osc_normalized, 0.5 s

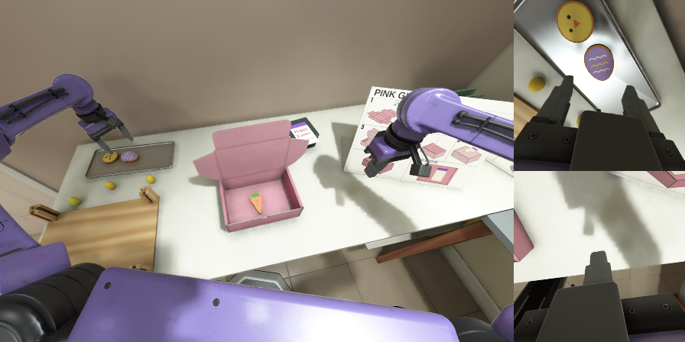R 455 -272 172, 0 0 -100, 35 -94 0, 0. L 523 566 94, -1 -1 -100, 87 -50 0, 70. Base. Head 7 56. Camera 121 9 618, 55 7 -83, 12 -99 0

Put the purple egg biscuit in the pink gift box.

[0.000, 0.000, 0.000, 0.000, 0.000, 0.000, 1.00, 0.003, 0.013, -0.008, 0.000, 0.000, 0.005, -0.55, 0.000, 0.000, 0.000, 0.000, 0.000]
